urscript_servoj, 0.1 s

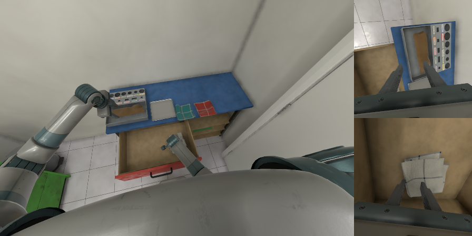R joints 0 -5 -24 78 -19 -75 119, 441 -100 643, 18 -19 -97, 98 0 18, 46. L joints 37 39 -44 110 40 -92 -44, 623 258 982, 35 -2 -94, 94 0 35, 63. Torso joints 897. Base. Head -12 58. Camera 122 -12 1607, 51 -11 -85, -21 -98 0
servoj([-0.0031, -0.0854, -0.4154, 1.3589, -0.3396, -1.3130, 2.0732]) # right
rq_move(163) # right
servoj([0.6447, 0.6850, -0.7748, 1.9237, 0.6985, -1.6075, -0.7595]) # left
rq_move(129) # left
set_torso([0.897])
set_base([0.000, 0.000, 0.0000])
set_head([-0.2101, 1.0137])

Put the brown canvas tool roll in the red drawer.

servoj([-0.0201, -0.0786, -0.4239, 1.4548, -0.3399, -1.3719, 2.0589]) # right
set_base([0.000, 0.000, 0.0005])
